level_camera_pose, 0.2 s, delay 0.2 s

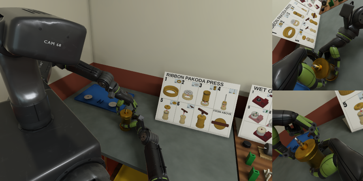R -21 625 725, -81 38 45, 48 0 88, 51, tips 15 14 124, 24 80 125, 6 80 125, -10 43 56, -22 42 51. L -26 563 729, -2 100 0, -98 -2 -22, 63, tips 16 -9 124, 24 -87 125, 6 -86 125, -10 -42 56, -22 -41 51. Base. Camera 669, 3 50 87, 100 -5 0
R495656431419538545548500588051t500500500i500500500m500500500r500500500l500500500 L494641432498600500402498478063t500500500i500500500m500500500r500500500l500500500 B500500500

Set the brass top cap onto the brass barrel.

R495656431419538545548500588037t501527494i499486498m499486497 L494641432498600499404498529048t500473496i499514499m500515497r500499499
